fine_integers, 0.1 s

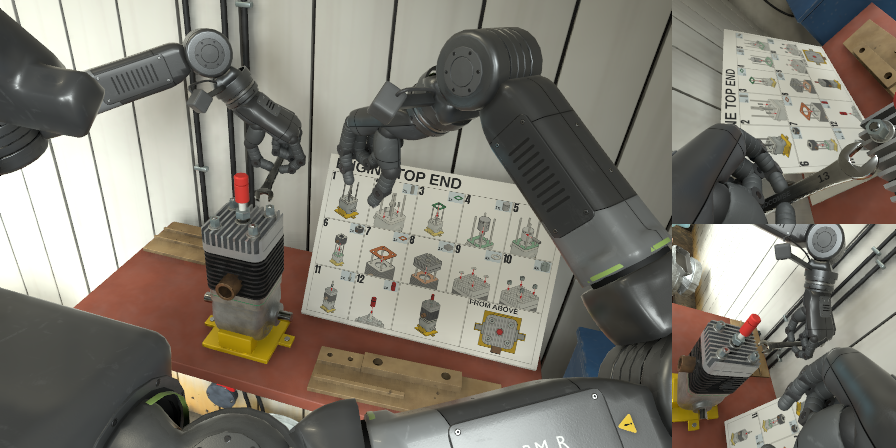R 436 -206 353, 10 14 -98, 56 81 18, 20, tips 16 22 124, 15 71 125, 6 43 74, -10 40 66, -22 39 59. L 610 -19 258, 17 5 -98, -18 98 2, 2, tips 16 -34 106, 18 -56 108, 6 -45 63, -10 -43 56, -22 -42 51. Base. Camera -108 -326 633, 82 23 -52, 30 -95 5
43570,-20629,35258,9179,29352,2587,1983,1555,2234,12391,1544,7106,12525,606,4328,7425,-1018,3995,6599,-2165,3937,5949,61043,-1851,25801,-2725,29558,465,178,1638,-3374,10635,1845,-5636,10837,636,-4469,6281,-1046,-4289,5592,-2184,-4188,5108,0,0,0

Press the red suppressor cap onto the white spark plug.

43576,-20644,35247,9186,29354,2579,2007,1560,2194,12391,1533,7110,12510,601,4344,7453,-1021,4001,6578,-2105,3946,5860,60932,-2033,25624,-3473,29658,250,0,1717,-4190,10208,1999,-4672,10257,634,-4473,6277,-1067,-4316,5549,-2143,-4184,5114,9,-7,-6
